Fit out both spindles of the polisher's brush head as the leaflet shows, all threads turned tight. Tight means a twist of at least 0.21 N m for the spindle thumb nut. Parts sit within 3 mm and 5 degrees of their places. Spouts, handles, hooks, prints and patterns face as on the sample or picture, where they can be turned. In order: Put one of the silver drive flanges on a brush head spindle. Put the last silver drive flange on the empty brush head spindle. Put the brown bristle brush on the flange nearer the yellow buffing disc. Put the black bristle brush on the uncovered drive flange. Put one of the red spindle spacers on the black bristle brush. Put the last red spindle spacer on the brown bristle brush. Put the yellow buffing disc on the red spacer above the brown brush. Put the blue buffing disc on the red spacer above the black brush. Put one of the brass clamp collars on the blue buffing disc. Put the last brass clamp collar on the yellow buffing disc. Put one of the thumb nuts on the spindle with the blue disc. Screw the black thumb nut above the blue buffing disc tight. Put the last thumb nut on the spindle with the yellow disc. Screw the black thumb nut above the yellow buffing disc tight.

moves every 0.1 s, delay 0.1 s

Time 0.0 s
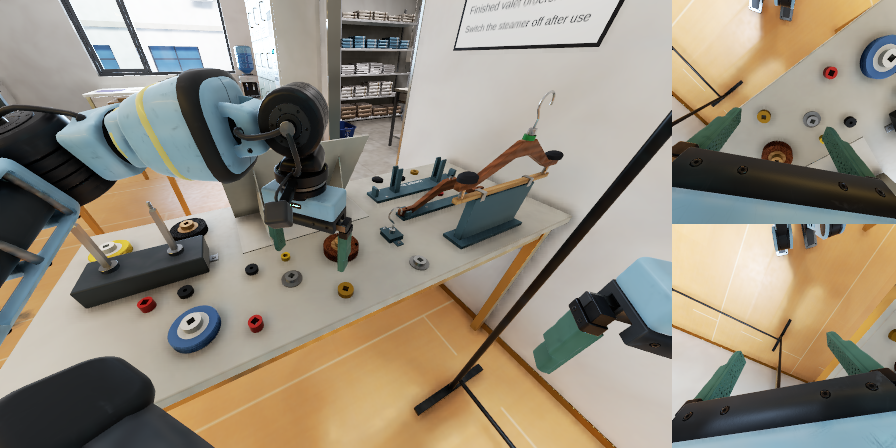C537 R566558264500600499409500541110e625516215 L490565315500600501409500541110e414522313

hold
R500497500e501506504 L500497500e501504501
R500491500e501513509 L500490500e503510504
R500483500e500515513 L500483500e506512506
R500476500e498510514 L500476500501500500500e507506504
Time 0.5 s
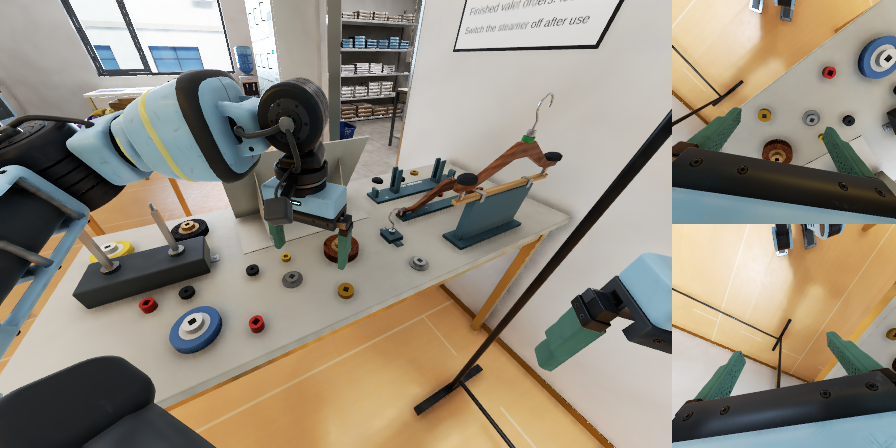C537 R566557264500600499409500541110e625520218 L491563315500600501409500541110e415525314

R500476500501500500500e497502511 L500476500e506498502
R500477499e496498508 L500477500e505494500
R500479500e496495507 L500479500e504491499
R500479500e495493506 L500479500e505491499
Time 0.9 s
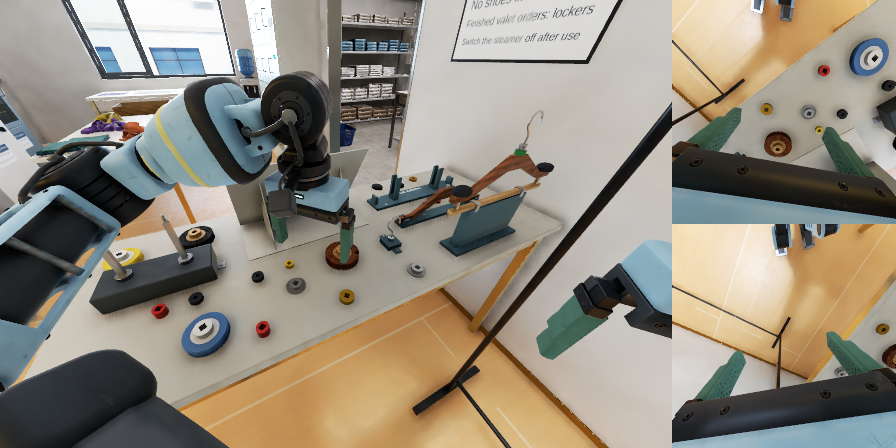C537 R567556266500600500409499541110e625531224 L492562318501600502409500541110e418535318

R500478500e494492506 L500478500e506491499
R500480500e495489503 L500481500e505492498
R500488500499500500500e498487499 L500488500499500500500e503494497
R500497501 Le504502499
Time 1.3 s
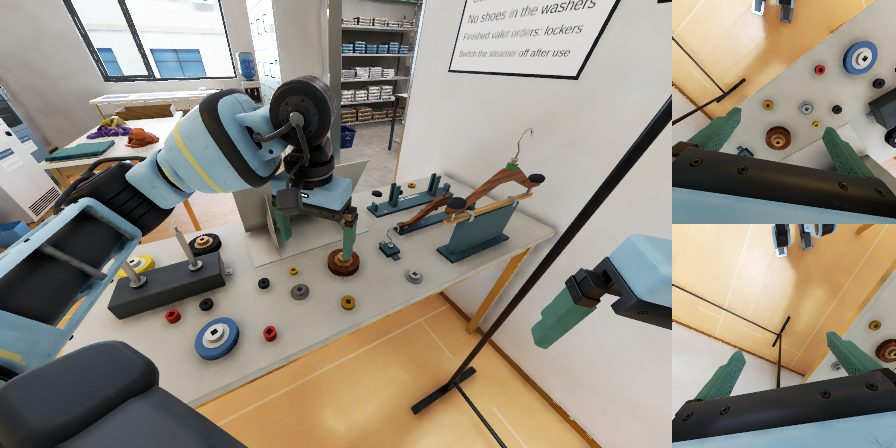C537 R569558269500600500409500541110e625538229 L493564321501600501409500541110e422541320

L500501500
hold
hold
hold
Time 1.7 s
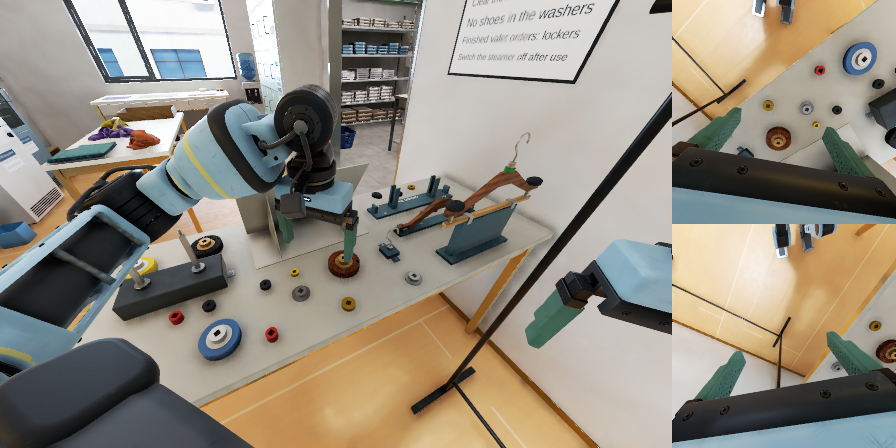C537 R569559270499600499409500541110e625538229 L493566321501600501409500541110e423544320

L491497511501499500460e488490497
L482494523502497499460e476480494
L474490533504496498460e470476491
L470490537504495499467e467475488
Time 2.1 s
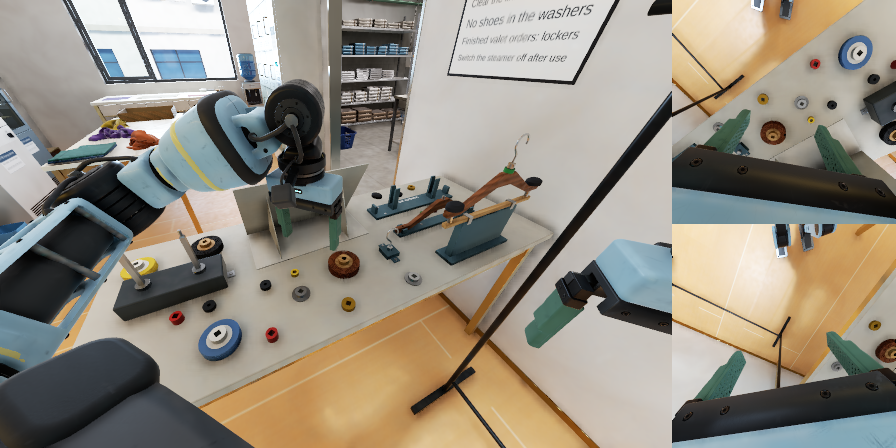C537 R569560270499600499409500541110e625538229 L488564328501600503408500538080e418540319

L468488539505495499500e470473487
L468490540505495498500e475481487
L468489540505495498500e482489490
L468489540504494499500
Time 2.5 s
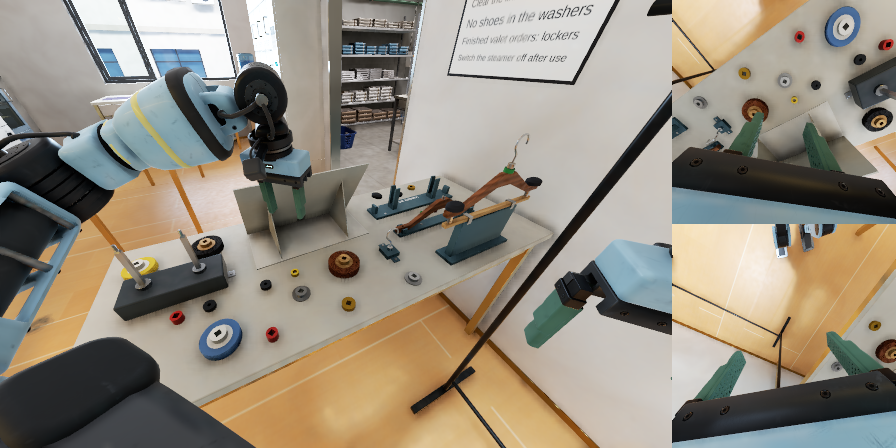C537 R569560270500600500409500541110e625539230 L475560345503599510405500531054e406531314

L468490539505494499500
L469487539505495499500
L468489539505495499500
L468489540505495499500
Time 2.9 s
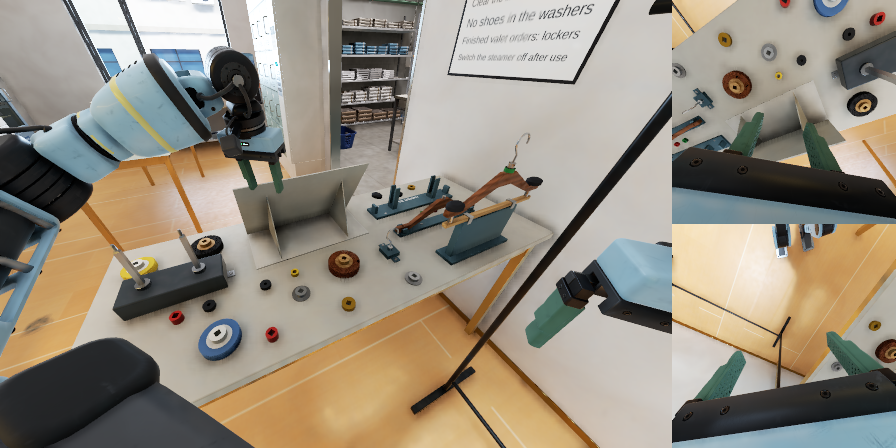C537 R569559270500600500409500541110e625538230 L461555362504599516403500524054e401529312

L468489540505495500500
L469489540505495500500
L469490540506495500500
L468490540506495500500
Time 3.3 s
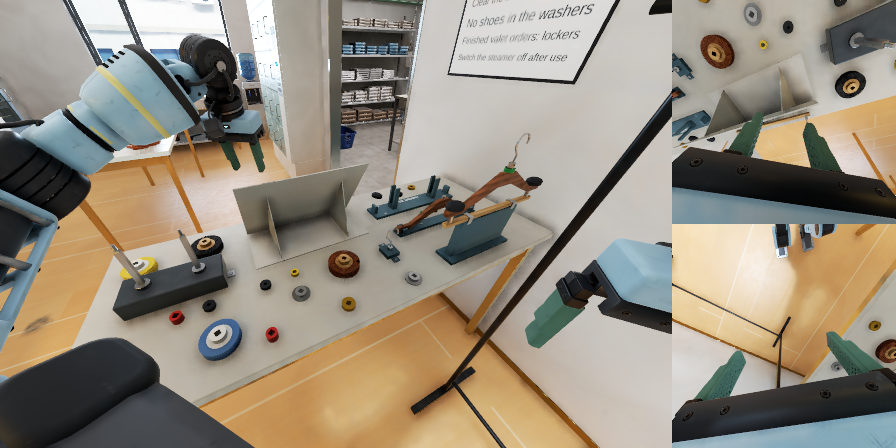C537 R569559270500600500409500541110e625538229 L447550379504597523401500516054e401528311

L468489539505494500500
L470489538505495500500
L476491531504496500500
L483493523503497500500
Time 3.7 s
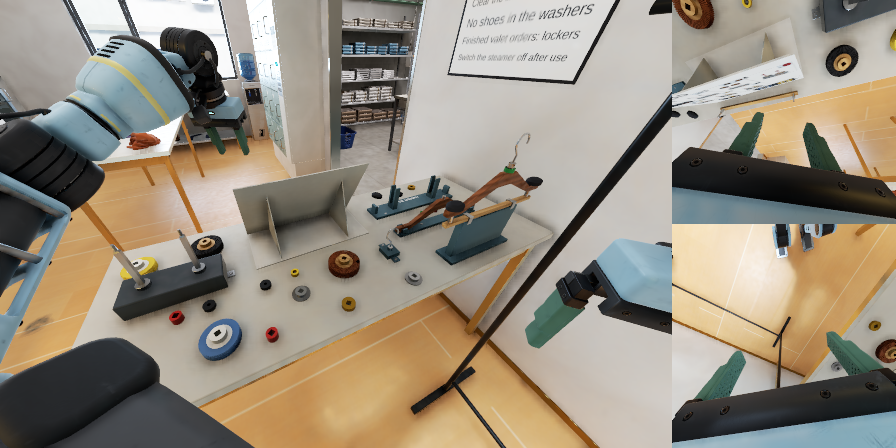C537 R569559270500600500409500541110e625538229 L434546396502596529400500509054e406525313

L490495514503498500500
L496498507
L498500503
L500500501
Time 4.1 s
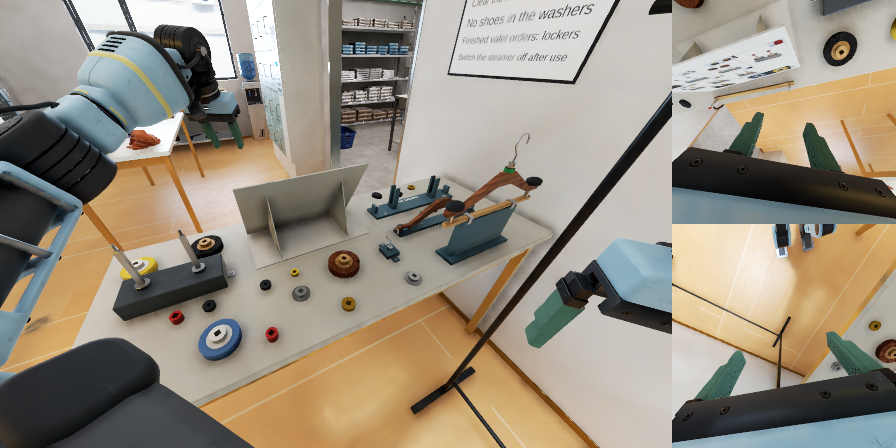C537 R569559270500600500409500541110e625538230 L430544401502595532400500506054e411523315

hold
hold
R499504506499505501460e499497501
R498509512497510501460e499492501
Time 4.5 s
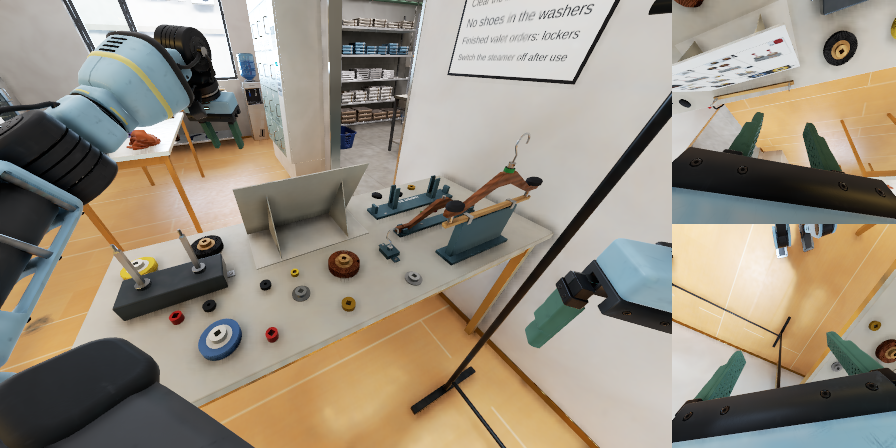C537 R569560270499600499409500541110e625538230 L430544401502595532400500506054e411523315

R498512517497514502460e498491502
R498513519497516502460e497490503
R498515520496517503473e496489504
R497515522497518503500e495487505
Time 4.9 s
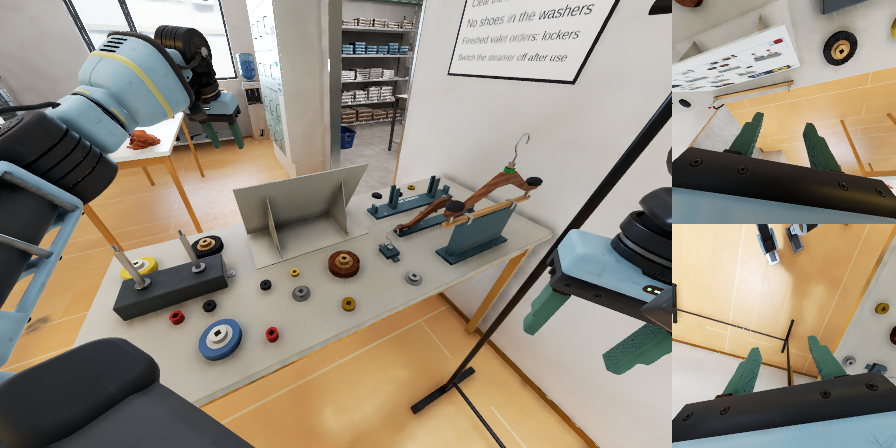C537 R568565278496600494420500560056e624535231 L430544401502595532400500506054e411523315

R497515523497519503500e495488505
R497515523497519503500
R497515523498519504500
R497517523498518504500
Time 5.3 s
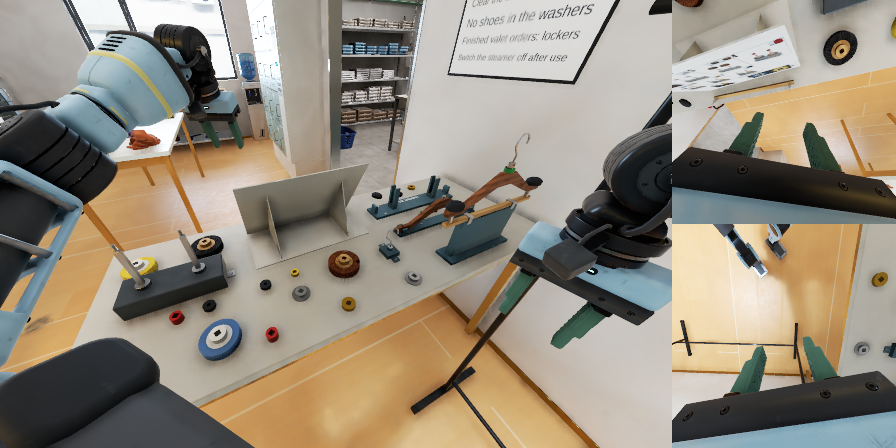C537 R567571286491599492437501578050e621531234 L430544401502595532400500506054e411523315

R497515524498518504500
R496516523498518505500
R496516523499519505500
R497515524499519504500
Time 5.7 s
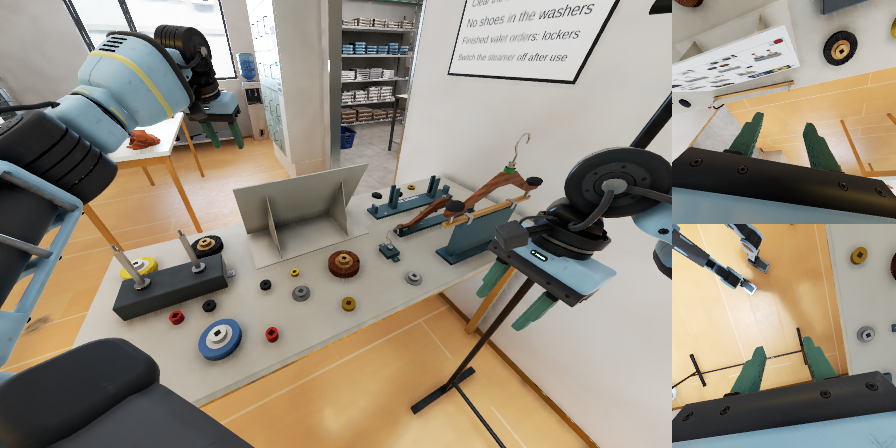C537 R565579298481598492464500593050e619535238 L430544401502595532400500506054e411523315

R496515524499518504500
R496516524500518505500
R497516525500519505500
R498515525500519505500
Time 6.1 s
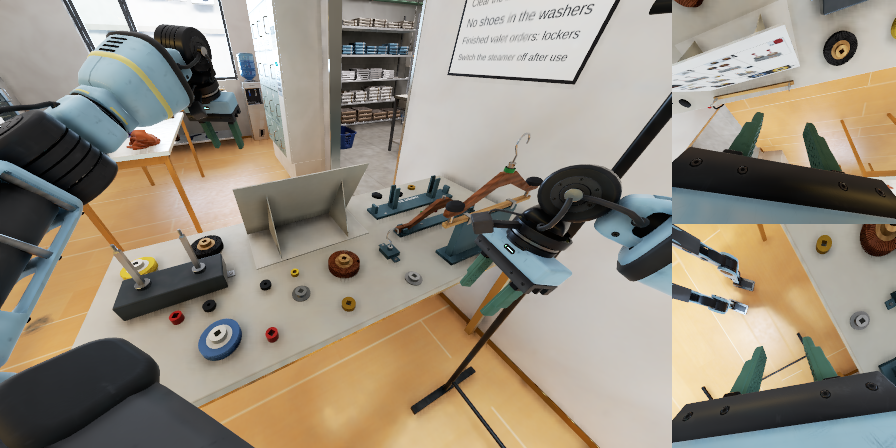C537 R564585308473596497491500600050e616540242 L430544401502595532400500506054e411523315

R497515524501518505500
R496515525501518505500
R497515525501519504500
R497515525502519504500
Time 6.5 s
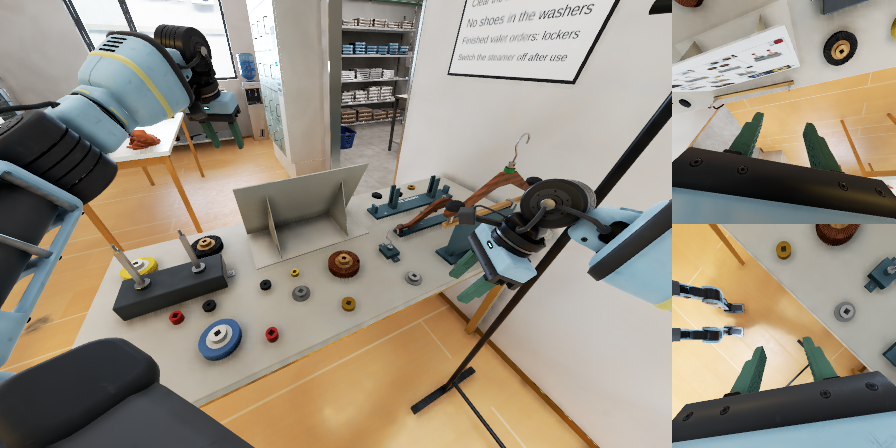C537 R562592319466594506519501598050e613544245 L430544401502595532400500506054e411523315

R498515525502519505500
R498515526502518505500
R498515526503518504500
R498515525503519504500
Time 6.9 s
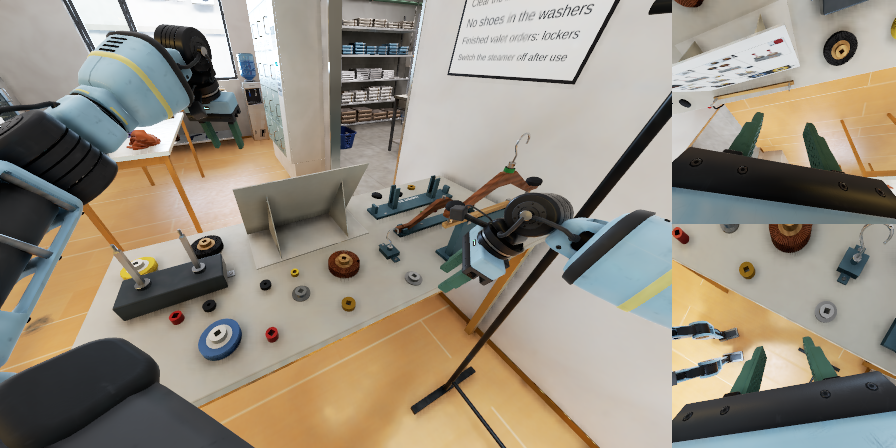C537 R561599330463591518545501589050e610549248 L430544401502595532400500506054e411523315

R498515525503519504500
R499516526503518504500
R499515526504518503500
R499516525504519503500
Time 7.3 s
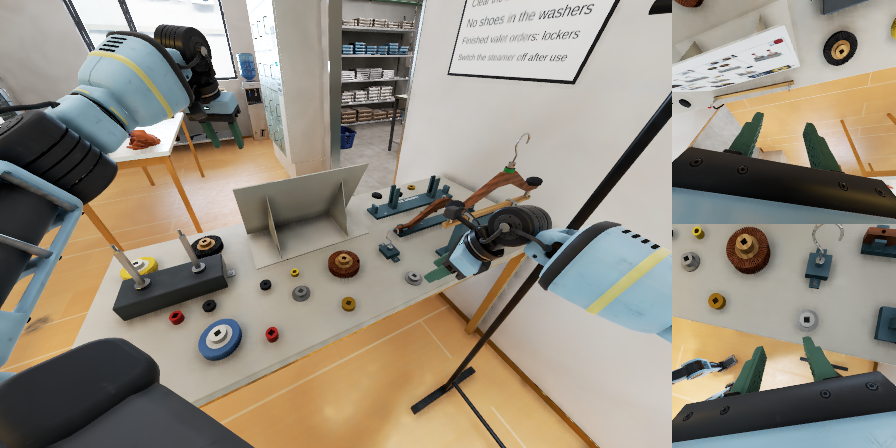C537 R561605341465588531568501573050e606553250 L430544401502595532400500506054e411523315

R499514525504519503500
R499515525504518503500
R499514524504517502500
R500513522504516502500
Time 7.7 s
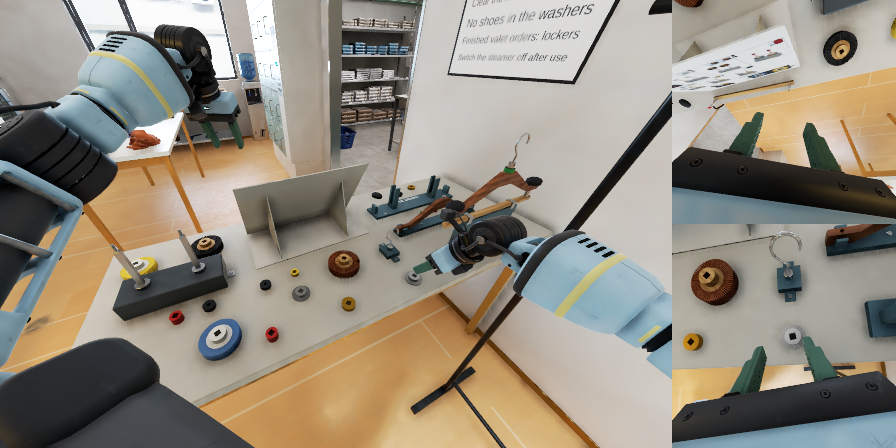C537 R560612352472585545585501552050e601557254 L430544401502595532400500506054e411523315

R500510518504513502500
R501508513503510501500
R501505508502507500500
R500502504
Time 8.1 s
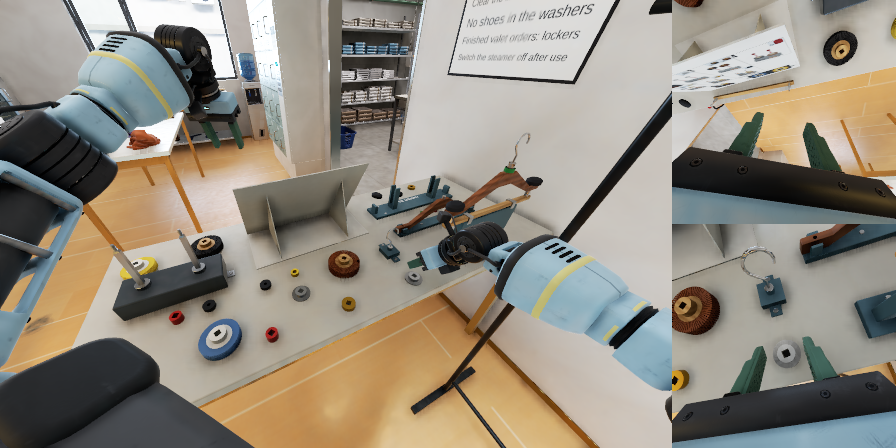C537 R561616359479582553593500536050e596559257 L430544401502595532400500506054e411523315

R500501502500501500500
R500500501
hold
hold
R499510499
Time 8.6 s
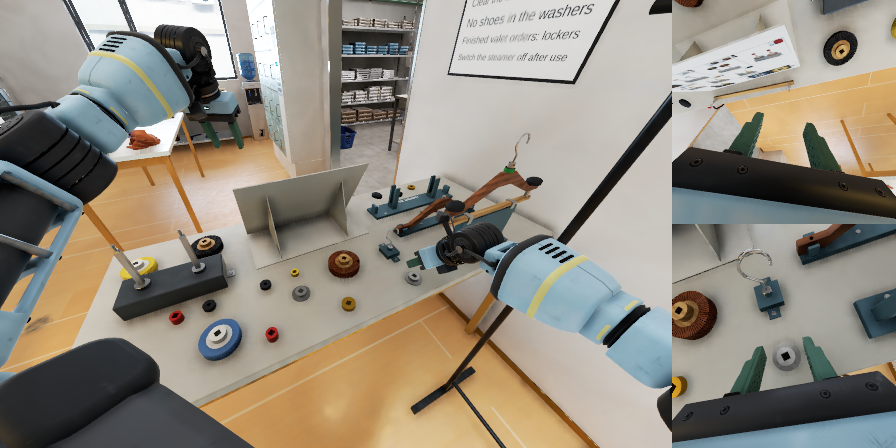C537 R560617359480582554594500534050e595560257 L430544401502595532400500506054e411523315

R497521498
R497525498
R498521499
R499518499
